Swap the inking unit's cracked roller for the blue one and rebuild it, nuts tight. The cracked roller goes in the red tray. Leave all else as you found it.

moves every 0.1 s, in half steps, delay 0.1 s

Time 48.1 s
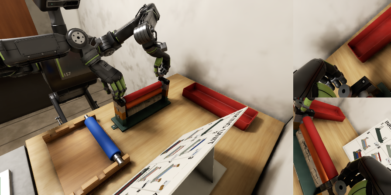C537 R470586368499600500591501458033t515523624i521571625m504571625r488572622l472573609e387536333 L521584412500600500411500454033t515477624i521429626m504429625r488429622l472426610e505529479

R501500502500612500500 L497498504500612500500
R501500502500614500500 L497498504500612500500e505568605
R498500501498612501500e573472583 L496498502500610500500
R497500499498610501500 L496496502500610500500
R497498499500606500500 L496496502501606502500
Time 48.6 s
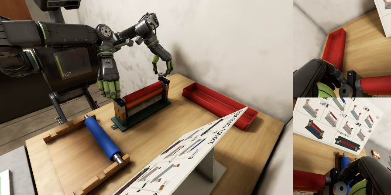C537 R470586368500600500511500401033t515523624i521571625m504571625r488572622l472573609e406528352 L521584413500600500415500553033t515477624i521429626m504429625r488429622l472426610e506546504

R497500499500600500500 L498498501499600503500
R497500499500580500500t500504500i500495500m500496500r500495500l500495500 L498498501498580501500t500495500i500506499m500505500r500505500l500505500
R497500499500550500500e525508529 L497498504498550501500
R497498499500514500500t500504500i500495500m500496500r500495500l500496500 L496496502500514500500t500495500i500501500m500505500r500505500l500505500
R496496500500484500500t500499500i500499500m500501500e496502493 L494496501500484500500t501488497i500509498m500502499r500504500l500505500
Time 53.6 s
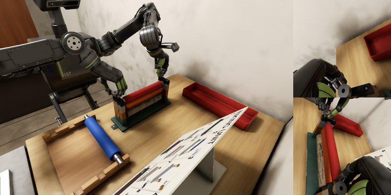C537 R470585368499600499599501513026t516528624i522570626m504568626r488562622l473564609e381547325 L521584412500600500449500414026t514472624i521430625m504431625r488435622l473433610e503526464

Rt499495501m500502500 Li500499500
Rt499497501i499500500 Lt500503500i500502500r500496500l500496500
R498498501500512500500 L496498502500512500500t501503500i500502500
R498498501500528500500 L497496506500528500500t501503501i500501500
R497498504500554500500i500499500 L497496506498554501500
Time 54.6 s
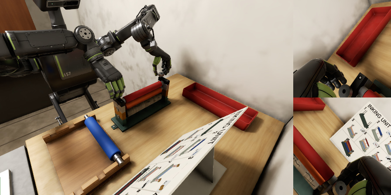C537 R470586368499600500579500439033t515523624i521571625m504571626r488572622l473573609e390534335 L521583412500600500403500475033t515478625i521430625m504430625r488428622l472426610e505530482

R500500500500612500500e573472578 L496498502501612502500
R497500499500610500500 L496498502498610501500
R497500499500608500500 L496496502498606501500
R497500499501602502500 L496498502500602500500
R497500499501592502500t500505500i500495500m500495500r500495500l500495500 L496498500500594500500t500494500i500504500m500505500r500505500l500503500e496538530
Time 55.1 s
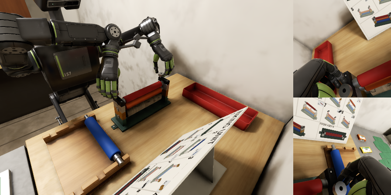C537 R471586368500600500480500402033t515523624i521571625m504571626r488572622l473573609e411530356 L521583413500600500435500576033t515477625i521430625m504430625r488428622l472426610e506552507

R497500499498562501500e532508537 L496498502498564501500i500499500
R497498499498528501500t500505500i500495500m500495500r500495500l500496500 L497496504498528501500t500498500i499500500m500502500r500506500l500505500
R496496500500494500500t500507498i500497499m500499499r500495500l500496500 L496496502500496500500t501486495i499508498m501503498l500505500
R496498500502466499500t502523492i500489496m500495497e488500482 L496498497502468499500t504467486i499519495m501508497
R496496500501436497500t503532487i499484494m500493496 L496498497502436499500t507453472i499529489m501514494
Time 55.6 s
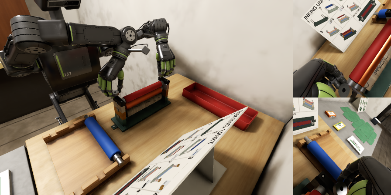C537 R471586368499600500450499413024t516527624i521567625m504566625r488564622l472566609e414530359 L521583413500600500463500593022t515469623i521431625m504432625r488435622l472432610e506553508

R496496500499412498500t503533486i499482494m500492497 L496496497502412499500t508451467i499531487m501516493
R495494498500398500500t504539480i499477491m501490496e443478454 L498496496501396497500t508452468i499532486m501518493r500502500l500502499
R496494497500390500500t504540478i499475490 L501496497501388497500t507455471i499531487l500503499
R496494497500386500500t503536482i499477491m501491497 L503496496499386498500t506459477i497527490m500515495l500502500
R498494496500384500500t502530487i500481494m500493498e428532419 L503498494502386499500t506466482i494522492m500512495
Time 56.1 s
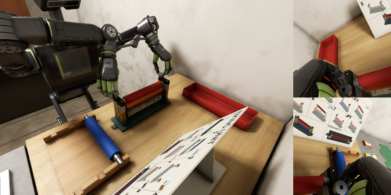C537 R470586369499600500523500403019t516532623i520568625m504564624r488563622l472565609e402527349 L520583413499600500409500541018t514466623i526433625m504433625r488437622l472435609e507543499

R499494498501384497500t501525490i501482495m500494498 L503498496502384499500t508472488i494517494m500509497e491434393
R499492498501386497500t500520492i501485496m501496498 L504498500502386499500t507479492i497514496m501507498
R500492500499388498500t499514495i500488497m501498499 L503498501502390499500t507487496i497510497m502505498e489466406
R500492500499394498500t498509497i500491498 L503498501502396499500t505494499i497506499m501502500
R500492500501416497500t500505499i500495499m500498500 L502498499502416499500t502496499i499503499m501501499e487480434
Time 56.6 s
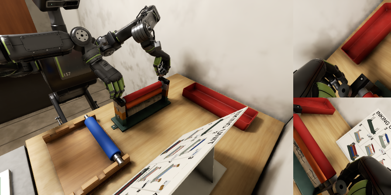C537 R470586368498600499595501470021t516531623i521568625m504565625r488563622l472565609e385539330 L521583412500600499418499443020t514468623i523432625m503434625r488437622l472436609e505529473

R499492503501450497500t501501500i499500500m500499500 L499498498501450502500t499499500i501501500m499500500
R499494503500486500500t501499500i500503500m500502500r500502500l500502500 L498498501501484502500t498501500i501498500m500498500r500498500l500498500
R497496504500516500500t501498499i500505500m500504500r500505500l500505500 L497498504500514500500t499503500i501496500m500497500r500495500l500495500
R497498504500546500500t501498499m500504500r500505500l500505500 L497498506500546500500t500508500i500494500m501495500r500491500l500491500
R497500504500576500500i500499500 L497498506498578501500t501508500i499496500m501495500r500493500e504506557
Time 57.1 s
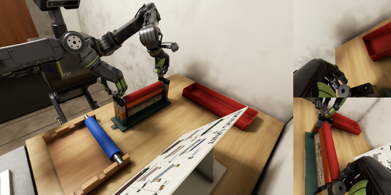C537 R470585368500600500600500505026t515528624i521571625m504567625r488565622l472567609e381545326 L521583412500600500443500418025t514471624i523430625m503431625r488435622l472434609e504526465

R499500503500598500500i500498500 L497496504499598503500t501504500i498501500m501499500
R499500503500610500500t500497501r500504500l500503500 L497498504501608502500m501501500
R500500500500612500500r500503500 L499498503500612500500e509544600
R500500500498614501500m500501500 L498498501498614501500m500501500
R500500500498614501500t499499500e577468581 L496498502498612501500
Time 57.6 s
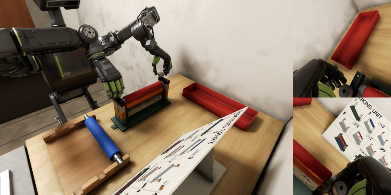C537 R470586368500600501568501427031t516524624i521571625m504570625r488571622l472572609e393532338 L521583413499600500400499492034t514477624i522429625m504428625r488428622l472427609e506532486

R498500501498612501500t499499500 L495498503500610500500t501500501
R497498499500608500500 L496496502500606500500
R496500497500604500500t500499501 L496498502500604500500
R496500497500596500500t500503501i500495500m500496501r500495500l500495500 L498498501499596503500t500495500i499505500m500505500r500505500l500505500e494542535
R497500499500568500500m500496500r500494500e534508541 L498496501498568501500t500494500
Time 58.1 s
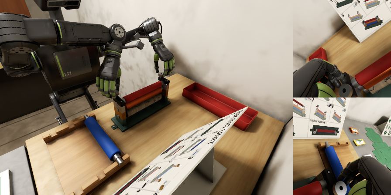C537 R470586368500600500474500403033t515523624i521571625m504571625r488571622l472573609e411530356 L521583413500600500440500580033t515477625i522429625m504429625r488428622l472427609e506551507

R497498499500534500500t500505500i500495500m500495500r500494500l500495500 L496494502498536501500t500494500i500505500m500505500r500506500l500505500
R496496500500500500500t500505499i500497499m500499499r500495500l500495500 L495496503500502500500t500495499i500503499m500500499r500505500l500505500
R496498502500472500500t502523492i499488496m500495498e495502487 L496498500500474500500t502479493i500513496m500505498
R496498502500442500500t505542479i499477491m500490495 L495498498502442499500t504466484i499521493m501509496
R496496500500416500500t507551467i499469486m501485494 L496498497502416499500t507457476i499527490m501513495
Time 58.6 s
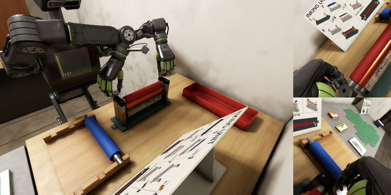C537 R471586368499600500457500410021t516530624i521567625m504565624r488563622l472565609e412530357 L521583413499600500456500590021t514469624i521432625m504434625r488437622l472435609e506552508

R495494498500400500500t507549468i499467485e444478456 L498498496502398499500t507458475i499528489
R496496497500392500500t508547470i498465484m501484494r500498500l500498500 L498498496501390497500t508458475i498530488m500515494r500502500l500502500
R496496497500388500500t507543475i499467486m501484494 L500496496501386497500t508462479i495527490m500514495
R496496497502388499500t506536481i499473490m501487495 L502498495502386499500t509469485i494522492m500511496
R498496496502386499500t506530486i497477492m500490496 L503498496502386499500t508475489i497519494m501508497e492432395
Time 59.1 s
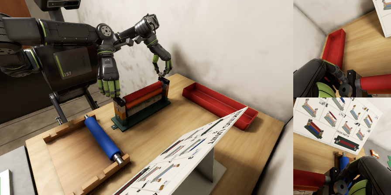C537 R470586368499600500549500413019t514533623i523568626m504566625r488561622l472562609e395530341 L520583413499600499401500515018t513467623i521432626m503435625r488439622l472437609e507536490

R499498498500386500500t505523491i497482494m500491497 L502498499502386499500t504483494i500515496m501505499
R499498498500390500500t504515496i497486496m500494498 L502498499502390499500t502489497i500511498m501503500e487462402
R499496498502396499500t503507499i498490498m500496499 L501500497502396499500t500492498i500509498m501501500
R499496498501412497500t502504499i498492498m500498499 L501498497502412499500t500494498i499507498e486480430
R500496500501444497500t502504499i499493498 L501500497503442501500t501494498m501500499
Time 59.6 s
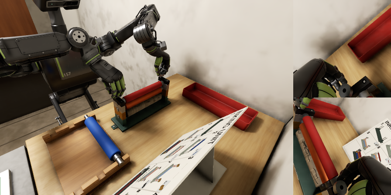C537 R470585368498600499599502485021t515530624i522568626m504565625r488560622l472562609e383541328 L521583412500600499427499431021t516470624i521432626m503436625r488439622l472437609e505528470

R498494501502474499500t501506498i500491498 L499496498500472500500t503490498i499508498m501502499
R496488502t501513496i500489497m501497499 L499492498500490500500t504481494i500513496m500505498
R496488502500498500500t502522492i499485495m501495498 L499488498t505469487i499520494m500509497
R498490501t503529489i499482494m500493497 L497490499t506463481i499524491m500511496
Rt503529489i499481494 Lt505465483
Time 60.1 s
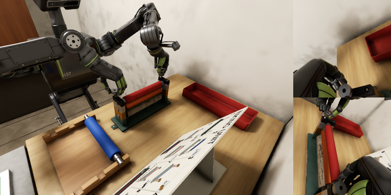C537 R470584368499600499599501513020t516530624i521567625m504564624r488560622l472562609e381546326 L521582412500600500449500414019t516468623i521432626m503435625r488439622l472437609e503526464

Rt503529488i499480493m500492497r500499500 Lt504468485r500501500
Rt503528489i499479493 Lt503471487i500524492m501510497
Rt503527490i499481494 Lt502474489i500521493m501508497
Rt503524492i499483495m501493498 Lt502479493i499518495m501507498
Rt502520493i499485495m501495498 Lt501484495i499515496m501505498
